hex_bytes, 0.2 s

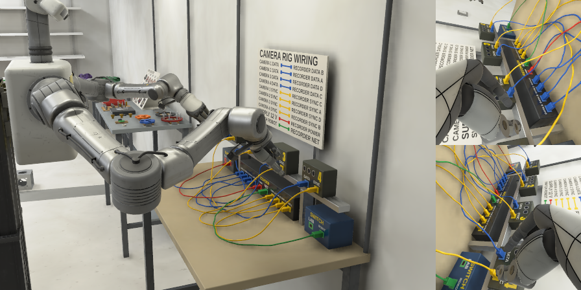R 171 410 1218, 63 77 11, -19 1 98, 13, tips 15 30 134, 16 72 136, 7 47 80, -11 43 71. L -45 412 1798, 57 76 31, -49 1 87, 13, tips 15 -30 134, 16 -72 135, 7 -47 80, -11 -43 71. Base. Camera 652, 0 27 96, 100 0 0

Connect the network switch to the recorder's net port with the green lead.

7B183F74D819802827DFD800800800800800800800800800800800800769A0178A7C57EF7DADFD800800800800800800800800800800800800800800800
